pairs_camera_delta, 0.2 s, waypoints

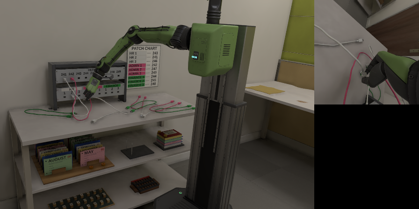R -440 -42 1697, -56 66 50, -6 57 -82, 3, tips 15 34 124, 16 58 125, 7 45 63, -10 43 56. Base. Camera 1352, 7 -95 -30

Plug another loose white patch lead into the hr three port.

position x=-11 y=-1 z=+10 rotation rx=+4.5 ry=+4.8 rz=+9.3 grip=-3 thumb thumb_x=+5 thumb_y=+35 thumb_z=-17 index index_x=+7 index_y=-33 index_z=-18 middle middle_x=+0 middle_y=+0 middle_z=+0 ring ring_x=+0 ring_y=+0 ring_z=+0 | base forward=+0 left=+0 turn_left=+0.0
